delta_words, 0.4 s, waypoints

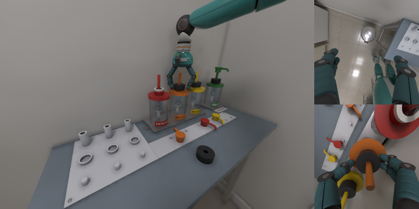R 111 122 497, 0 100 1, -91 0 41, 59, tips 0 -38 145, 12 38 147, -12 37 147. L -474 -74 -24, 0 100 0, 71 0 70, 126, tips 0 75 145, 12 -74 147, -12 -74 147. Base. Head -45 24. Camera 296, 0 41 91, 100 0 0

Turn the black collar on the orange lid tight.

R left 2 away 1 ccw 47 close 10t500505501i500495500m500495500 L right 0 B500500500 E501500
